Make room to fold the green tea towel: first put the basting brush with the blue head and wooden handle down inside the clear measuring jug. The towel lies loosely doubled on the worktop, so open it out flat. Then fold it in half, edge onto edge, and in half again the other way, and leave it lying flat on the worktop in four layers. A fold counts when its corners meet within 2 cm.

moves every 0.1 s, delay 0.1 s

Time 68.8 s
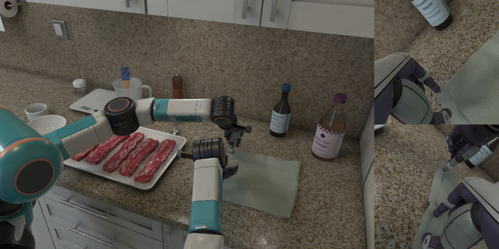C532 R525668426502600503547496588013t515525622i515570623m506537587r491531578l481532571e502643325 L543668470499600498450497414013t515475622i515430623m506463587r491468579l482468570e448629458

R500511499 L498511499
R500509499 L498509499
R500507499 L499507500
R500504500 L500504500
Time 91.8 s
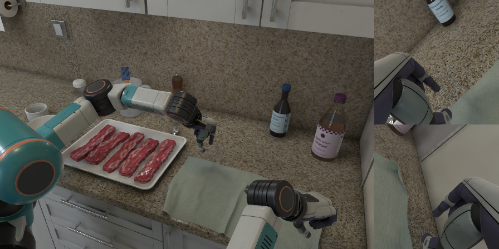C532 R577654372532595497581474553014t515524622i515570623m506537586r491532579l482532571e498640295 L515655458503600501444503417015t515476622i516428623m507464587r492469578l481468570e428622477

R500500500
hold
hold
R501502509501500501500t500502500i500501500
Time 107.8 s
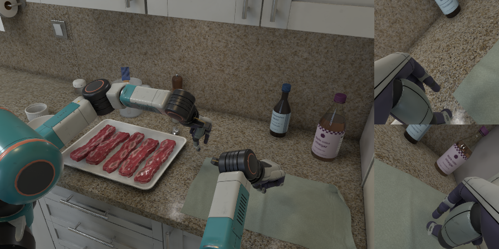C532 R556659410521597508570479568000t516544621i516567623m506535581r492530571l483531563e502640314 L513656459500600500446500416015t515476622i516428623m507464587r492469578l481468570e427622478

hold
R499499498
hold
R500499499
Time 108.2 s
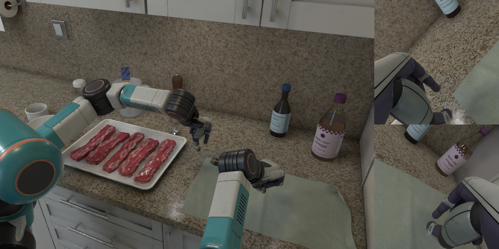C532 R556659410521597508570479568000t516544621i516567623m506535581r492530571l483531563e502640314 L513656459500600500446500416015t515476622i516428623m507464587r492469578l481468570e427622478

hold
hold
hold
hold
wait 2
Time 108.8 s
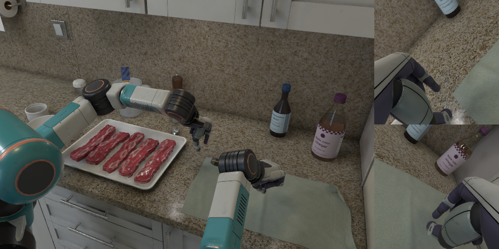C532 R556659410521597508570479568000t516544621i516567623m506535581r492530571l483531563e502640314 L513656459500600500446500416015t515476622i516428623m507464587r492469578l481468570e427622478

hold
hold
R499499500 L499499500
hold
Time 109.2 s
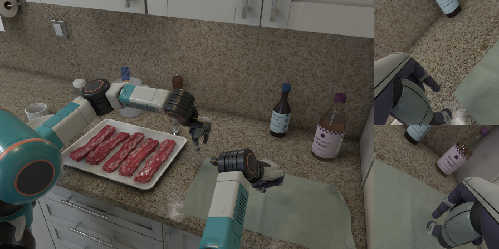C532 R556659410521597508570479568000t516544621i516567623m506535581r492530571l483531563e502640314 L512655459500600500446500416015t515476622i516428623m507464586r492469578l481468570e427622478

hold
R500499499
L501499499
L500499499
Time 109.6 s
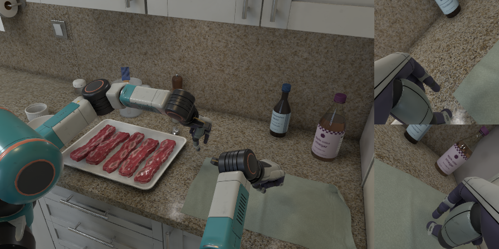C532 R556659410521597508570479568000t516544621i516567623m506535581r492530571l483531563e502640315 L513656459500600500446500416015t515476622i516428623m507464587r492469578l481468570e427622478

R502500500500501500500t498494501i500503500m500501506r500502507l499501507 L499500497500501500500
R509501501501504500500i499500500 L497501489500503500500
R518502501502506500500i499500500 L497503478500506500500
R527504501503509500500i500501500 L497505467500509500500
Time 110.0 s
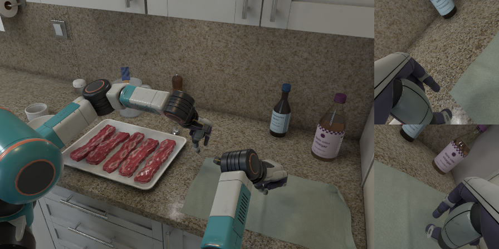C532 R559660410521597508573479565000t515539622i515568623m506536585r492531578l482532569e502640315 L512656455500600500443500418015t515476622i516428623m507464587r492469578l481468570e427622477

R533505501504511500500i500499500 L496506458500511500500e508498493
R534505501505512500500 L495507454499512500500e510497491
R531504500505511500500i499500500 L495507452499513501500e513499489
R524502500503509499500i500499500 L495507451500513501500e514500488
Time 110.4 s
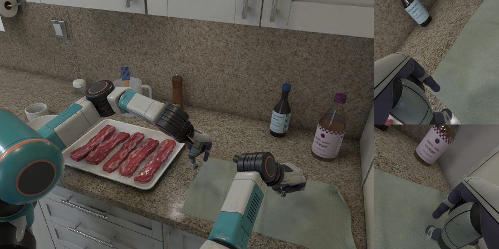C532 R574662411521597511583476551000t514538622i515567623m506536586r492532578l482532570e502641323 L511659437500600500430500429015t515476622i516428623m507464587r492469578l481468570e431622475

R516503501502506499500 L495509453500512500500e513501489
R508501500 L494512460499510500500e513504489
Rt501500500i500499500 L494515468499508500500e511505491
R499500501500500500500i500499500 L495520479
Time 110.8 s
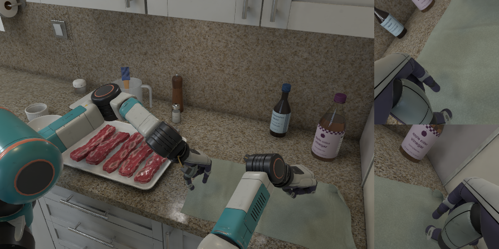C532 R580663410523597512586474544000t514538622i515566623m506536586r492532578l482532570e501641328 L509664418499600500419499442015t515476622i516428623m507464586r492469578l481468570e437622469

R499500501i500498500 L496520487
Ri500497500 L496519491
Ri501497500 L495514494500501500500
Ri501496499 L489507498
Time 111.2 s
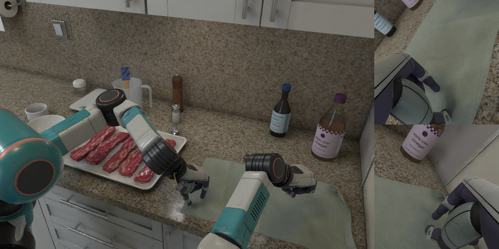C532 R579663411523597512586474544000t515538622i515564622m506536586r492532578l482532570e501641328 L507673412499600500417499444015t515476622i516428623m507464587r492469578l481468570e440626467

Ri501495499 L482502501500502500500
Ri500499500 L479501503500503500500t500498499l501500500
R500499500i499504501 L478501504t500493498i500506499m500501498r500501498l501501498
Ri499503501 L477500503500502501500t500488496i501512498m500502496r500501496l501501496e488498511
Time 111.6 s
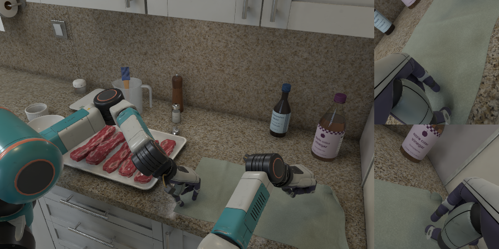C532 R579663411523597512586474544000t515538622i516561622m506536586r492532578l482532570e501641328 L500674412500600500416500446011t516472621i516429623m507464586r492469578l482468570e438627471

Ri500498500 L477500503500503501500t500489497i501512498m500502496r500501496l502501496e488496509
Ri501496499 L478500503500503500500t500493498i501507499m500502496r500501496l502500496
Ri501495499 L479499503500502500500t499513504i499490502m500499503r499499503l500499502
Rt500505498i500496499r500500499 L481499503500502500500m500499503r499499503l500500502
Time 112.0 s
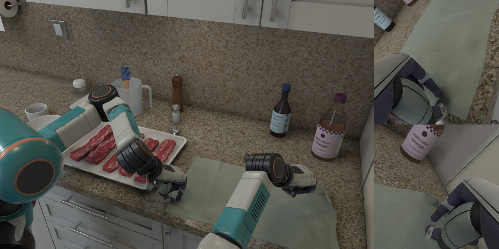C532 R580663411523597512586474544000t515538622i516560622m506536586r492532578l482532570e501641328 L490674414500600500414499449000t516461618i517440621m507466582r492470574l483469565e432626475

Rt502515494i502488497m500499497r500499496l501500498 L485499502i498490502l500500502
Rt499499500i499504501m500500499r500500499l501500499 L491500501i499494501m499499502r500500501l500499502
Rt499496502i499504501m500500501l500501501 Lt500504500i500498500l500499502
Ri499502501r500500501 Li500501500l500499502
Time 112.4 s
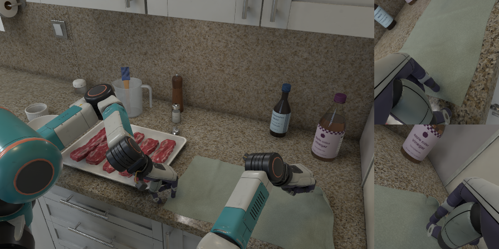C532 R579663411523597512586474544000t516541621i517557621m506536585r492531577l482532569e501641328 L485674415500600500413500451014t515475622i515427623m506464586r491469578l482468568e428626478

Lt500503500l500500502
Li500502500
hold
R501499499
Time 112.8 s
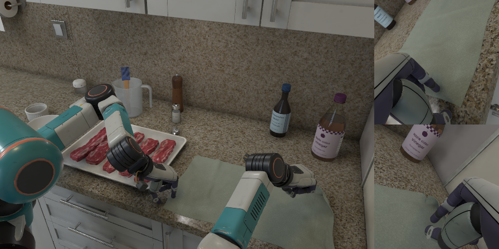C532 R579663411523597512586474544000t515538622i516557621m506536587r492531578l481533570e501641328 L485674415499600500413499451016t515477622i515429623m506464587r491469578l482468570e428626478

Lt500501501
Li500501499
hold
Li500500499
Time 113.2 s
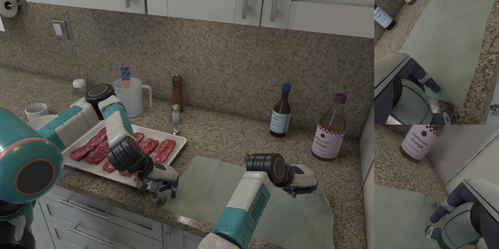C532 R580663411523597512586474544000t515538622i516557621m506536587r492531578l481533570e501641328 L485674415499600500413499451015t515477622i515430623m506464587r491469578l482468570e429626478

Li500499500
R501502501 L503496499500498500500t501500501
R504507503 L507490498500494500500t501500500
R507510504 L514489500500490500500
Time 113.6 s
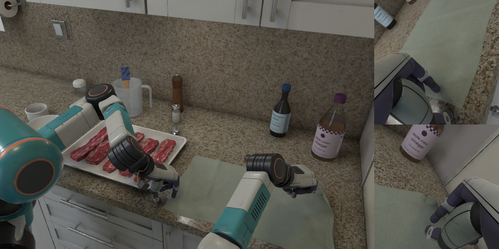C532 R580664411523597512586474544000t515538622i516557621m506536587r492531578l481533570e501641328 L486673414499600499414499449015t515477623i515430622m506464587r491469578l482468570e429626478

R509510504 L520494503500488499500t500499499
R509509504 L521498505501488499500
R508510505 L520501506501488500500e511497488
R506511504 L515505504500491500500
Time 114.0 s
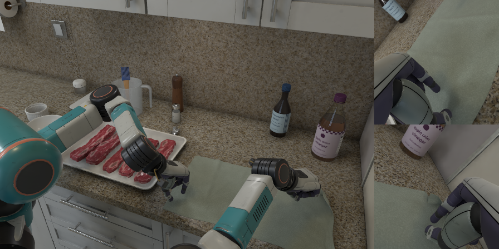C532 R584669413522597512586475544000t515538622i516557621m506536587r492531578l481533570e501643333 L494671416499600500424499435014t515476622i515430623m506464587r491469578l482468570e435624473

R502512502 L508509501
R497508500 L499508500
R492503497 L492504501
R489500495 L489500501
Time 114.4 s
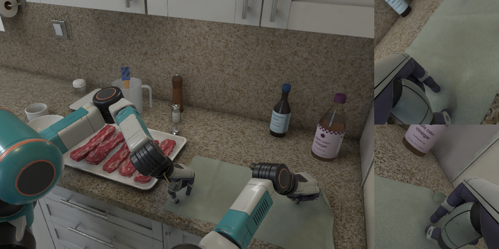C532 R585673414523597512586474544000t515538622i516557621m506536587r492531578l481533570e501645334 L497674416499600499428499430014t516476622i515430623m506464587r491469578l482468570e437625471

R488500496 L488500501
R488500495 L489500501e495496504
R488500495 L489500501e493493503
R488499496t500499500 L488500501t499501501e493492503
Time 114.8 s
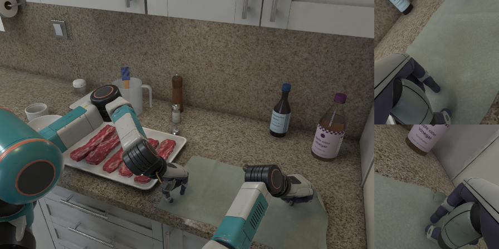C532 R580673411523597512586474544000t515539622i516557621m506536587r492531578l481533570e502646328 L492674417500600500428499430014t516475622i515430623m506464587r491469578l482468570e435625473

R488499496 L488500502e492491504
R489500496 L489500502e493494504
R489499496 L488500502e494497504
R492498498 L492500501t499502500
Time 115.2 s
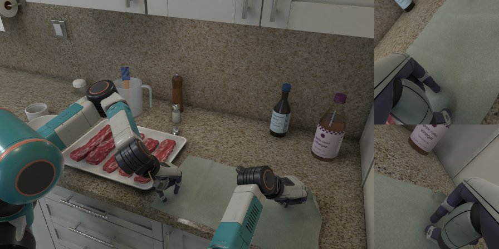C532 R575673410523597512586474544000t515538622i516557621m506536587r492531578l481533570e502647323 L487674418500600499428499431013t515475622i515430623m506464587r491469578l482468570e432621474

R496494499
R498495500
L500500500
L500500500500500500500
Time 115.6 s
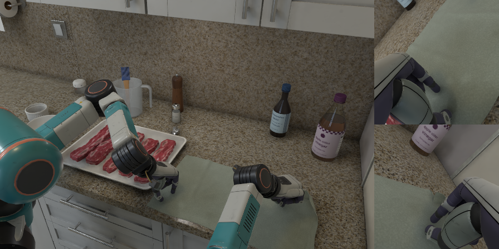C532 R573672410523597512586474544000t515538622i516557621m506536587r492531578l481533570e502646321 L486674418500600499428499430015t514476622i515430623m506464587r491469578l482468570e430621475

R500498499
L500500499
hold
hold
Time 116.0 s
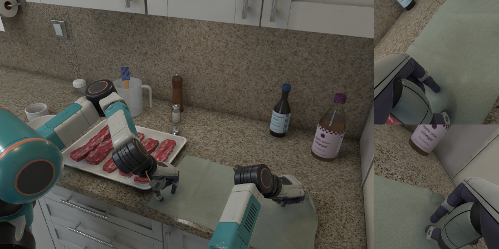C532 R573671409523597512586474544000t515538622i516557621m506536587r492531578l481533570e502646321 L486674418499600499428499430015t514477622i515430623m506464587r491469578l482468570e430621475

R498500502 L499500500
hold
Lt501500500
hold
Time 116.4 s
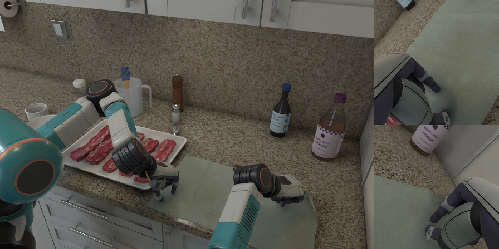C532 R573672410523597512586474544000t515538622i516557621m506536587r492531578l481533570e502646321 L486674418499600499428499430015t514476622i515430623m506464587r491469578l482468570e431621475

hold
R508500503499500501500
R517501506499500502500
R522501508499500503500 Lt501500500
R522501507499500502500
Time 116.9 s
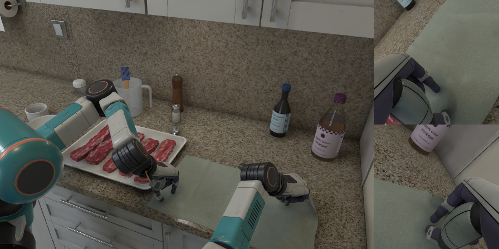C532 R578672412520597511586477545000t515538622i516557621m506536587r492531578l481533570e502645326 L486674418499600499428499430015t515477622i515430623m506464587r491469578l482468570e431621475

R519500507502500498500
R516500506505500494500
R515499504506500493500 Lt501499501
R515499505507500492500
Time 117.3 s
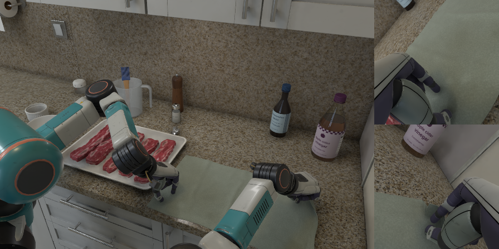C532 R586672414524596515586472544000t515538622i516557621m506536587r492531578l481533570e501645334 L485674418499600499428499430015t515476622i515430623m506464587r491469578l482468570e431621475

R515500507507499492500
R515500507507499493500
R515500506507499492500
R515500506507500492500 Lt500499499
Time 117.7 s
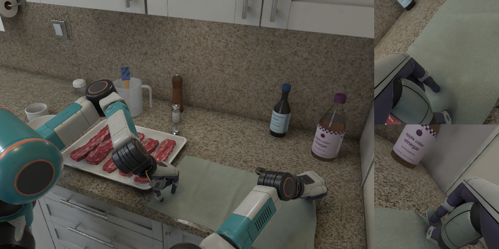C532 R593672417534591525581459541000t515538622i516557621m506536587r492531578l481533570e500647336 L486674418499600499428499430015t516477623i515430623m506464587r491469578l482468570e430621475

R515499505507500492500
R515499506506500493500
R515500505506500493500
R514500504507499493500 Lt499499500
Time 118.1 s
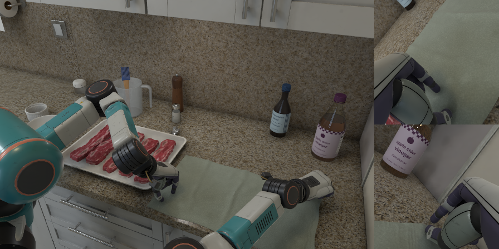C532 R600672420543584534576446537000t515538622i516557621m506536587r492531578l481533570e499650342 L486674418499600499428499430014t516476622i515430623m506464587r491469578l482468570e431621475

R509500502504500495500
R503498501
R498488500
R495479498
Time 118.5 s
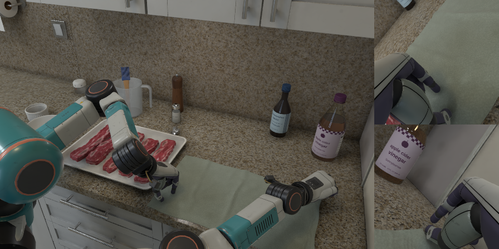C532 R604671422548579538572440534000t515538622i516557621m506536587r492531578l481533570e497651347 L486674418499600499428499430014t515475622i515430623m506464587r491469578l482468570e431621475

R486476494497498502500
R476478490494496504500
R465484485490495506500e508494456
R455493483487494508500 Lt500501500
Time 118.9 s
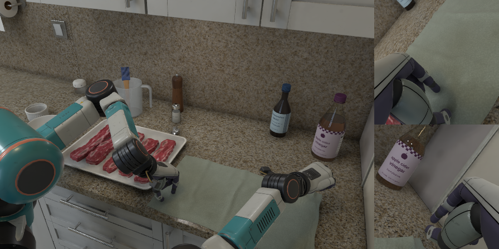C532 R596662418544583534573445540000t515538622i516557621m506536587r492531578l481533570e500647336 L486674418499600499428499430014t515475622i515430623m506464587r491469578l482468570e431621475

R451497482486493509500 L499500500
R452498482485493509500
R455498482486493509500
R459498483487494509500
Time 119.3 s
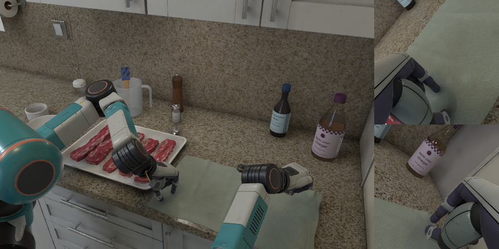C532 R575661410531593519574464557000t515538622i516557621m506536587r492531578l481533570e502644319 L486674418499600499428499430014t514476622i515430623m506464587r491469578l482468570e430621475

R468498487489495507500
R477499492492496505500
R488499496
R495500499499499502500
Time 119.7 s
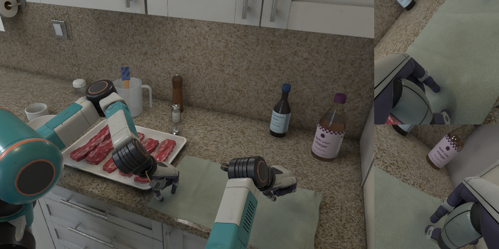C532 R563660405522597508573478565000t515538622i516557621m506536587r492531578l481533570e502640312 L486674418499600499428499430014t514476622i515430623m506464587r491469578l482468570e431621475

hold
hold
R489499500499499500500t500499500i500502500 L501490504t501500501
R476498499499498500500t500495500i499505501 L503479509
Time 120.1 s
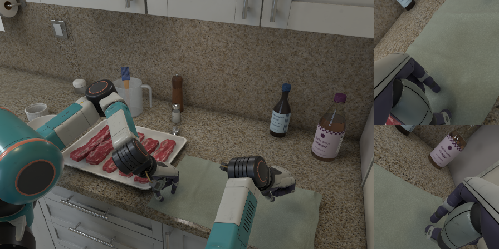C532 R562661405521598507572479566000t515538622i516557621m506536587r492531578l481533570e502640312 L486673418499600499428499430014t515476622i515430623m506464587r491469578l482468570e431621475

R464497498498497501500t500492500i499508501 L505475519499498498500
R456498497497496501500t500490500i499510501 L508477529498496497500t500500499
R450498497497495501500t500491500i499509501 L510484541497494495500t500500499e472501519
R448498496497495501500 L512492549496492494500
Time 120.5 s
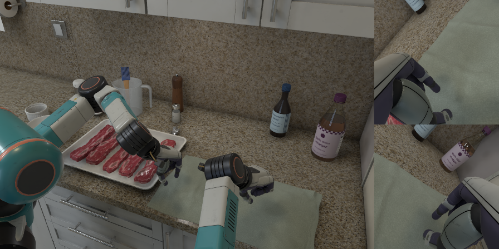C532 R545660404520598505569482570008t515529622i515567623m506536587r492531578l481533570e501639307 L489664428503600497431500428014t515476622i515430623m506464587r491469578l482468570e424619479

R447498497497495501500 L512496552495491494500
R447499498496495501500t500498500 L512498550495492494500
R447499500496495501500 L511502544497494495500
R447499503496495501500 L511506537499496497500
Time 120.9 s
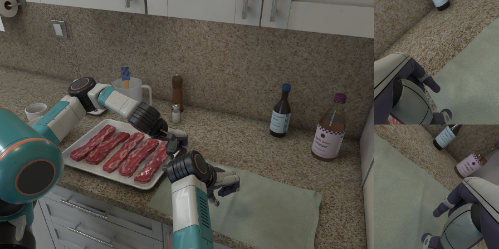C532 R522660402520598502564486576014t515524622i515571623m506536587r492531578l481533570e500637302 L495662450512599491440500420014t515476622i515430623m506464587r491469578l482468570e412624487

R448501508496494502500 L511510529500498498500e491507505
R449503513496494502500 L508510521e494504503
R449503516497494501500 L503504511
R451504518497495501500
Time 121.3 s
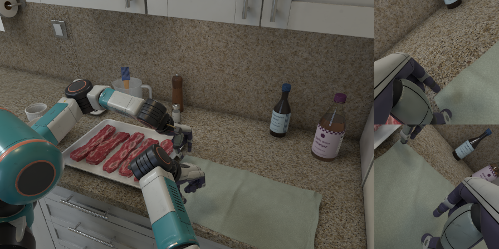C532 R499660406518598498557491582014t515524622i515571623m506536587r492531578l481533570e500634308 L499666462514599491442500418014t515476622i515430623m506464587r491469578l482468570e407628490

R455507517497496501500
R461509515498497501500 L500500499
R470509511 L500500499
R480508508
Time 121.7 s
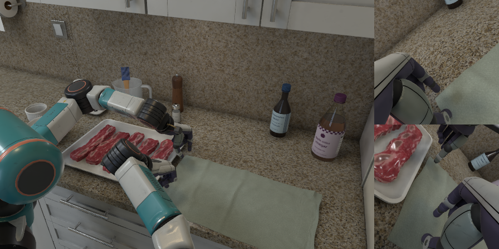C532 R480664413518598496552494585014t515524622i515571623m506536587r492531578l481533570e501631322 L499666462515599491442501418014t515476622i515430623m506464587r491469578l482468570e407628490

R490505504
hold
hold
hold
R499499500
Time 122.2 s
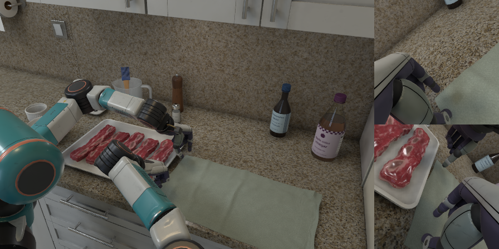C532 R477666415517598496552494585014t515524622i515571623m506536587r492531578l481533570e501631326 L499666462515599491442501418014t515476622i515430623m506464587r491469578l482468570e407628490

R499501500 L499501500
R499507501499499500500 L499506500
R499513502 L499512500
R499514502 L498514500499500501500
R498512500 L498512500
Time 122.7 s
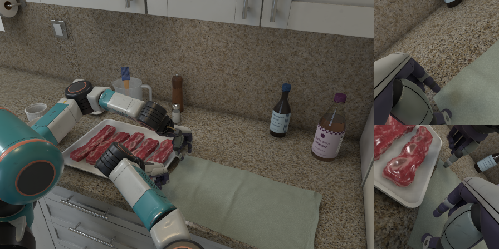C532 R476669415517598495552495585014t515524622i515571623m506536587r492531578l481533570e501633327 L499669462515598491442501418014t515476622i515430623m506464587r491469578l482468570e407629490

R499510500 L499509500
R500508500 L500507500
L500504500
hold
